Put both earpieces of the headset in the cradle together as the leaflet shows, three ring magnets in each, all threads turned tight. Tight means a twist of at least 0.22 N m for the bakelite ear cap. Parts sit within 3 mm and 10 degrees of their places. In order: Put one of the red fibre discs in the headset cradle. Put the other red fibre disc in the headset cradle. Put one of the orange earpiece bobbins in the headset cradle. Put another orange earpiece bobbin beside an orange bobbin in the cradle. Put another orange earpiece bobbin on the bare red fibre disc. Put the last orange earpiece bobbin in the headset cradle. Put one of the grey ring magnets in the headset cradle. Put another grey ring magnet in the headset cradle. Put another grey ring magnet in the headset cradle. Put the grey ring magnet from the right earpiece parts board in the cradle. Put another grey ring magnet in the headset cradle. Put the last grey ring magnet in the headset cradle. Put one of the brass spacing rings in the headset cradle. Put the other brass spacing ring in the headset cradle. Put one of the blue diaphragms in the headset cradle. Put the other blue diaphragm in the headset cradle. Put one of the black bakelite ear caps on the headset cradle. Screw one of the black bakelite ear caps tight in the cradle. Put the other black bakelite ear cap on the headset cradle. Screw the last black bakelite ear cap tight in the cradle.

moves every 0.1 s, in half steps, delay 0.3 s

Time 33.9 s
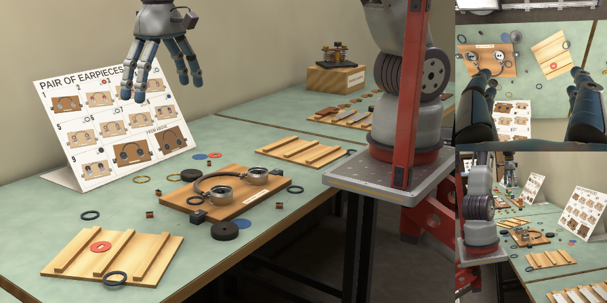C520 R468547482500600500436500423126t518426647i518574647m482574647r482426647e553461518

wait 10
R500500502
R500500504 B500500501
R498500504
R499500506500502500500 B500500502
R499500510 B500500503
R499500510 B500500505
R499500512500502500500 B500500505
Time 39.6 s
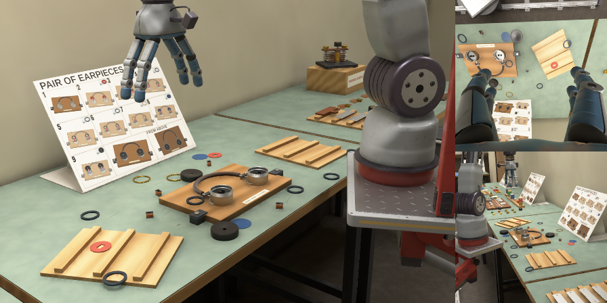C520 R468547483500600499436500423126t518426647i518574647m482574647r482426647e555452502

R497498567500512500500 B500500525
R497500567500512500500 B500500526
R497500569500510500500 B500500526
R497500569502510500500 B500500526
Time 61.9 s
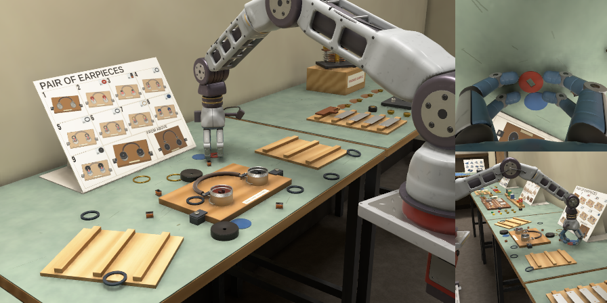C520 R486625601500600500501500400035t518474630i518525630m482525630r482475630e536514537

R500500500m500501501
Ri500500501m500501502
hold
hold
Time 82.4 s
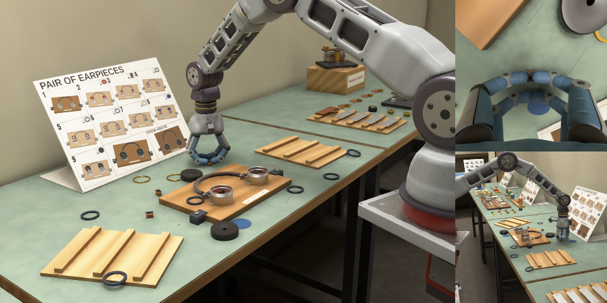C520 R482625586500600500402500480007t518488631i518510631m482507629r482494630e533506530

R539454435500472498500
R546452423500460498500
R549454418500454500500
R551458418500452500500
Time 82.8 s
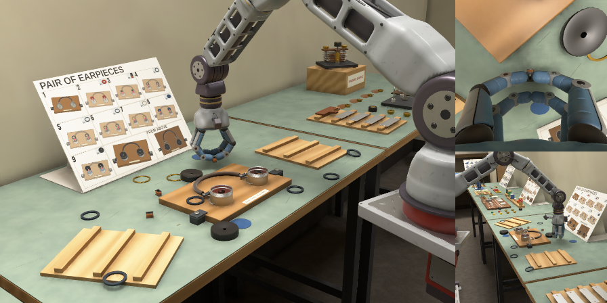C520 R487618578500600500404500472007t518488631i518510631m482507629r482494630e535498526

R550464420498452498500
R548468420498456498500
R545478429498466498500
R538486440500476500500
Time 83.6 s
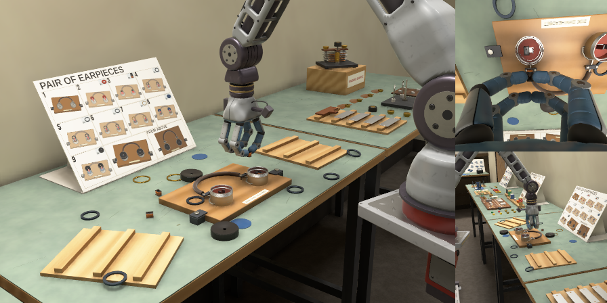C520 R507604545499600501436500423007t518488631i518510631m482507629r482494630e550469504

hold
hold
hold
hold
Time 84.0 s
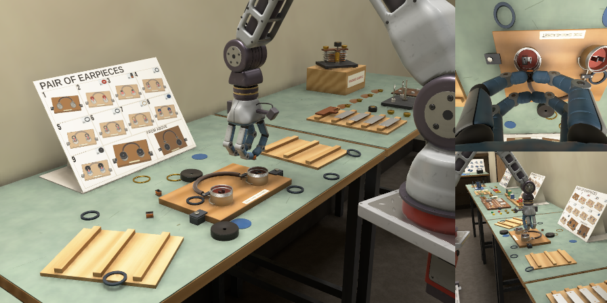C520 R508605544500600500437500423007t518488631i518510631m482507629r482494630e550468503

hold
R502504498
R506508497500502500500
R510516495498506498500
R511524493495510494500
R510530495495510494500
R506530497498508496500
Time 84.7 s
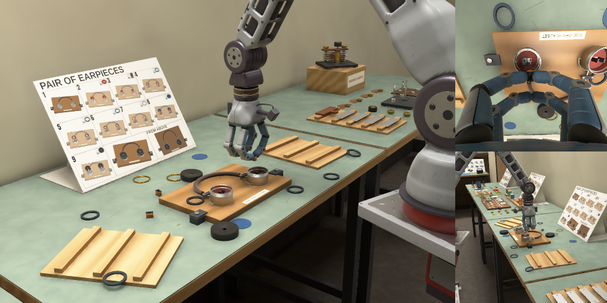C520 R509606543500600500436500423007t518488631i518510631m482507629r482494630e550469504

R502524498498504498500
R500518498
R500510500
hold
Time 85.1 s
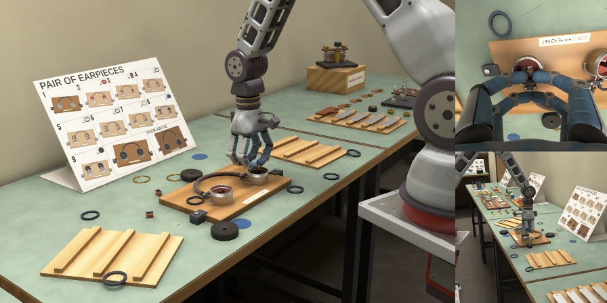C520 R511612542503600497431500427007t518488631i518510631m482507629r482494630e547472507

hold
Ri500497499m500498499r500502499
Rt500501500i500499500m500499500r500501500
R500502500t500499500i500501500m500501500r500499500
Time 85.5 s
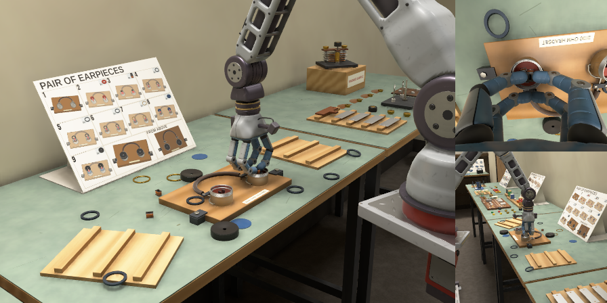C520 R511614542504600496431500428007t518488631i518510631m482507629r482494630e546473508

hold
Rt500499500i500501500m500501500r500499500
Rt500499500i500502501m500501500r500499500
Rt500497500i500504501m500503500r500497500
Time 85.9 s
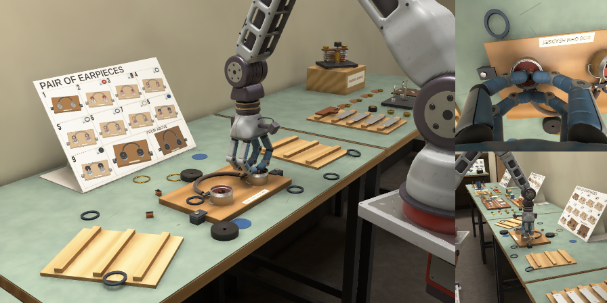C520 R511614542504600496431500428008t518487631i518510631m482507630r482493630e546473508

R500500500t500495499i500507501m500504500r500496500
Rt500497499i500507501
Rt500500499i500507501
hold
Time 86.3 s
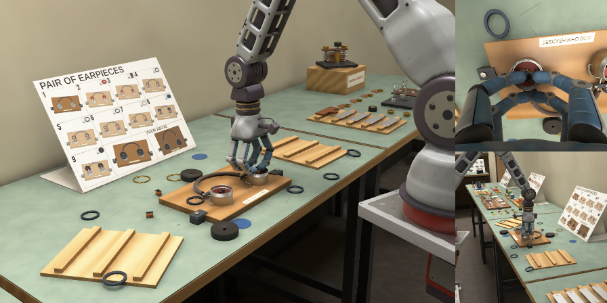C520 R511614542504600496431500428010t518485632i518511630m482509630r482492630e546473508

Ri500505501
hold
Ri500504502
hold
Ri500504503
hold
Rt500499500i500505503m500503500r500497500
R498494500t500498500i500508503m500506500r500494500
R492486499r500494500
R468474497502504500500m500504501
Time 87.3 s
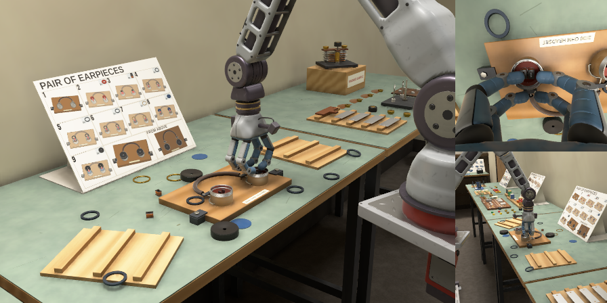C520 R511614542504600496431500428017t518483630i518516630m482512630r482488630e546473508

R439466497502510500500i500498499
R407476496502518500500i500496498
R385492492502526502500
R374508489502532502500
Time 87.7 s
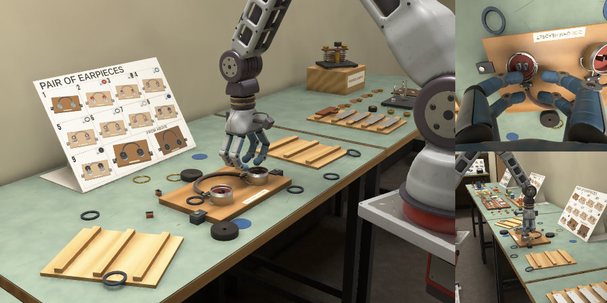C520 R506610542504600497429500429026t518481630i518523632m482518630r482483630e546472506

R376516491504534504500
R380526491504532504500
R388530490502530504500
R403534492502522504500
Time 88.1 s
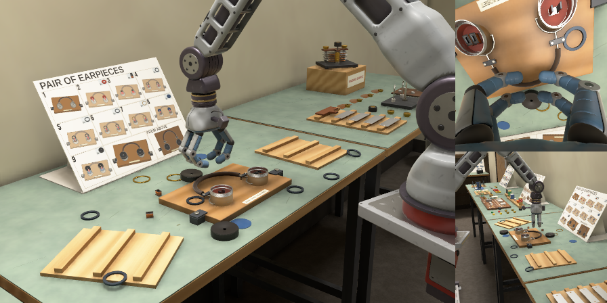C520 R481609540503600498417501445022t518481630i518519631m482518631r482482630e536478503

R423532494502516504500
R449528497
R472524499500504502500
R488514499
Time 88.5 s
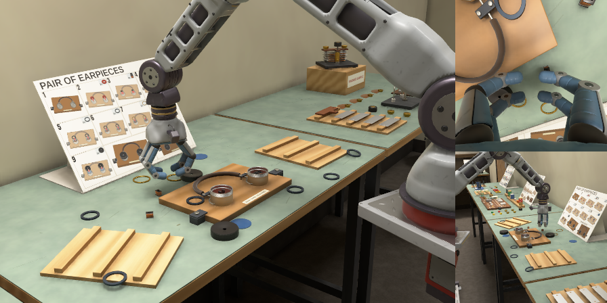C520 R458616539501600500407501462022t518481630i518519630m482518631r482482630e522491503

R496506498
R500502500
hold
hold
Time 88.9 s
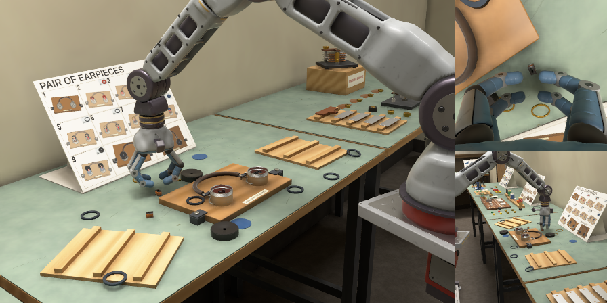C520 R453620538500600500406500465022t518481630i518519630m482518631r482482630e517498503

R500500500
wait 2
R500500498500498500500
R498502498500494500500
R496504496500486500500
R495504494500476500500
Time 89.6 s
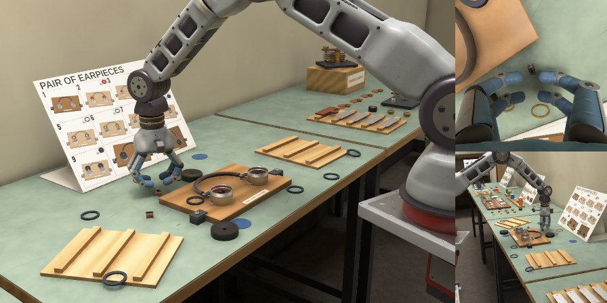C520 R453620538500600500406500465022t518481630i518519630m482518631r482482630e517498503

R495506494500468500500
R496508496500466500500
R498514498500474500500
R500516498500484500500
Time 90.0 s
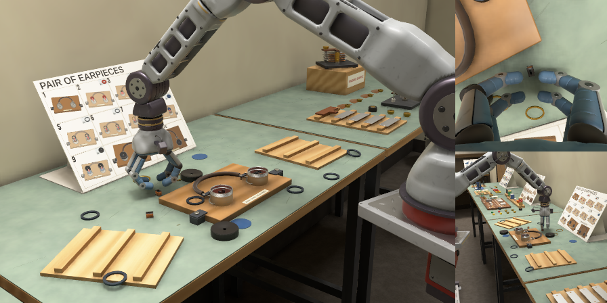C520 R452621537500600500412500453022t518481630i518519630m482518631r482482630e516498502

R500514500
R498510500500498500500
hold
R500502500
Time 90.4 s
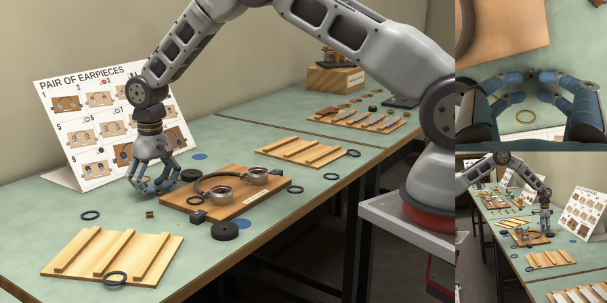C520 R451624537500600500421500439022t518481630i518519630m482518631r482482630e515500503

hold
Rt500502500i500498500m500498500r500501500
Rt500505500i500495500m500495500r500504500
hold
Rt500504500i500495500m500495500r500504500
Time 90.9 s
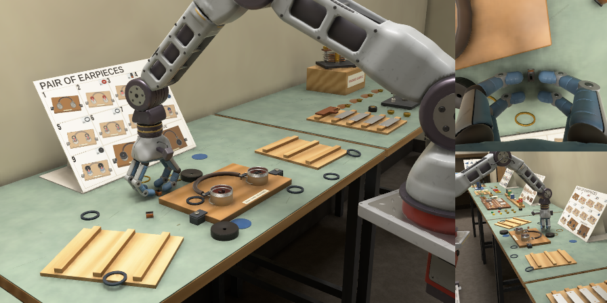C520 R451625537500600500421500438022t518481630i518519630m482518631r482482630e515501503

Rt500503500i500495500m500495500r500504500
Rt500503500i500495500m500495500r500504500
Rt500503500i500495500m500495500r500504500
Rt500498500i500500499m500495500r500504500
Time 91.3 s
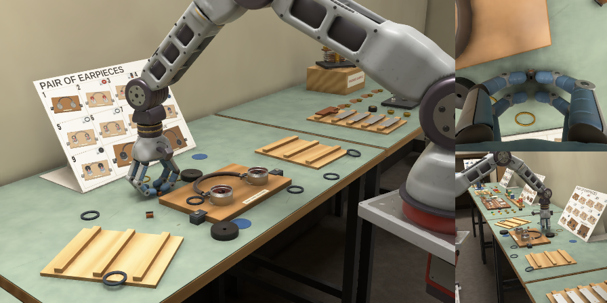C520 R451625537500600500421500438011t518487630i518513631m482512631r482487630e515501503

R500502500t500498500i500501500m500495500r500504501
Rr500504501
Rr500505500
Rt500504499i500496498m500497498r500503498
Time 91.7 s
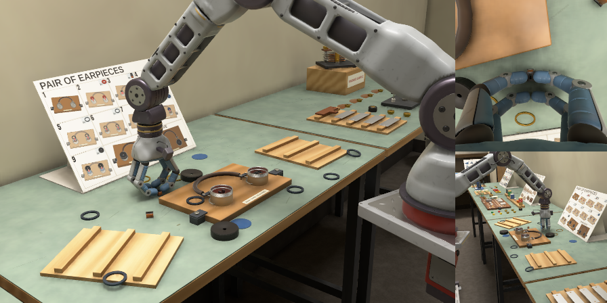C520 R451625537500600500421500438010t518486631i518512631m482506631r482491630e515501503

Ri500495498m500495497r500503497
Rt500504500i500497500m500498499r500503499
Rt500502499i500498499m500496498r500504498
Ri500496498m500495498r500505498
Rm500495497
